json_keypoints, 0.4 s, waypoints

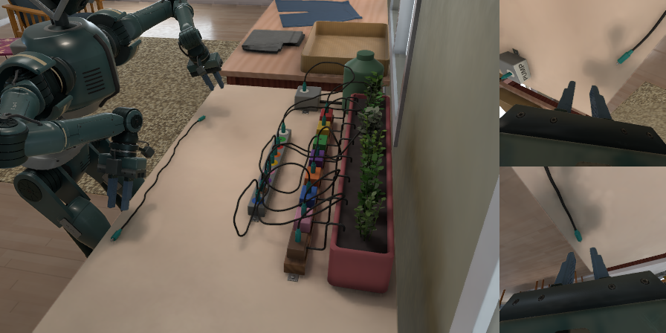R 303 -341 87, -3 -50 -87, 99 -12 3, 28. L 362 322 127, 26 33 -91, -96 -1 -28, 28. Base. Camera 846 -1152 780, -21 81 -54, 97 23 -3
{"right": {"points": [307.0, -281.1, 191.1, 279.0, -338.0, 86.3, 326.9, -343.8, 87.9]}, "left": {"points": [330.6, 283.1, 235.5, 339.0, 322.1, 119.8, 385.4, 322.4, 133.3]}, "base": [0.0, 0.0, 0.000]}

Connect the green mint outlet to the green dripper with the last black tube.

{"right": {"points": [301.2, -293.5, 174.1, 271.1, -357.0, 73.9, 319.2, -361.7, 74.0]}, "left": {"points": [309.0, 245.7, 210.0, 310.1, 303.1, 101.9, 356.9, 292.8, 107.7]}, "base": [0.2, -0.1, 0.000]}
